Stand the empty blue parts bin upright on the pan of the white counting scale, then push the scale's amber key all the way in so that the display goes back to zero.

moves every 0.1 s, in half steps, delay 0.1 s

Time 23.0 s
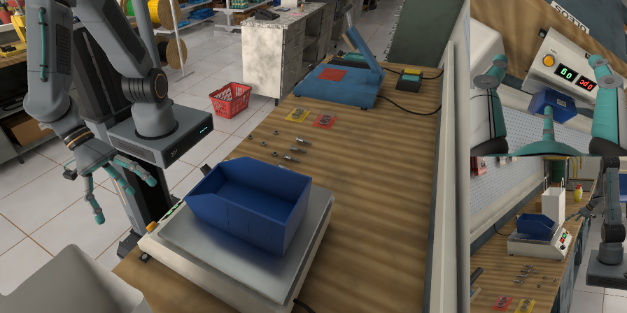C538 R429612364552579467553500585142t500420647i568539648m433539648e408501431

R494474504
Rt500501501
R500496500t500501500
hold
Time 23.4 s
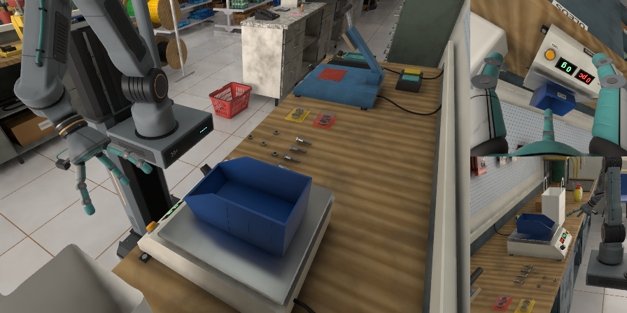C538 R427607365552579467553500585142t500417646i570541647m429540647e409499436

hold
hold
hold
hold
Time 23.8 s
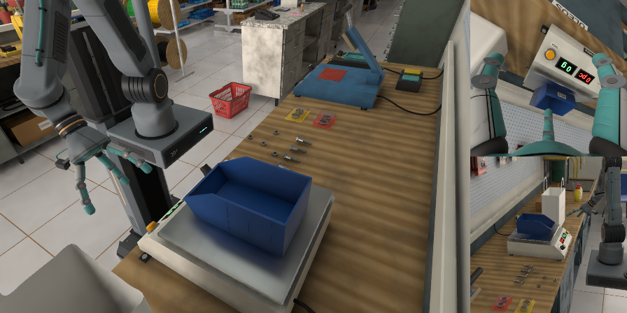C538 R427607365552579467553500585142t500418646i570541647m429540647e409499436

hold
hold
hold
hold
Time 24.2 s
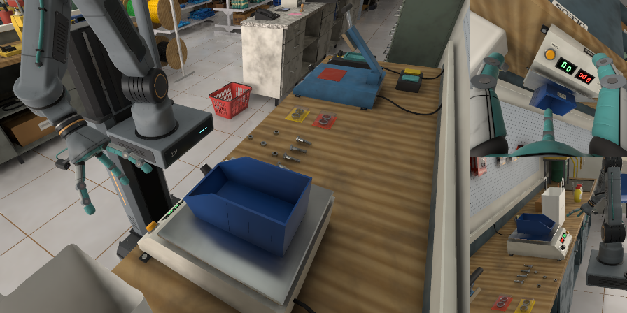C538 R427607365552579467553500585142t500418646i570541647m429540647e409499436

done
